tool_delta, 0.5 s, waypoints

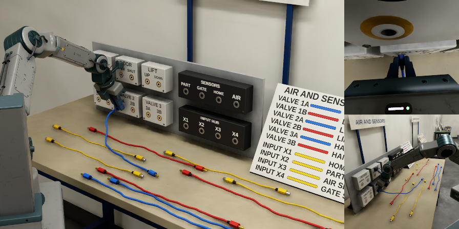R -212 770 2069, 31 88 37, 77 0 -64, 14. Base. Camera 847, 0 36 93, 100 1 0

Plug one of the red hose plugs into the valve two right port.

R498501494500500500511 B500500500
